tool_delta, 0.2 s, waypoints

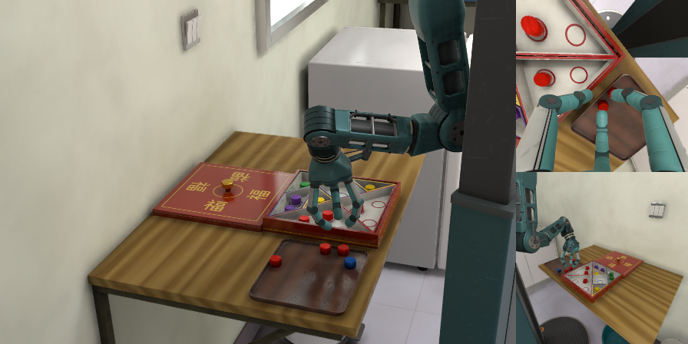R 141 750 1316, 15 98 -9, -9 -8 -99, 34, tips 0 -25 152, 22 12 152, -22 13 152. Base. Camera 820, -2 43 90, 100 4 0

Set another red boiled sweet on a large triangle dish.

R507526512501506474501t500500500i500500500m500500500 B500500500
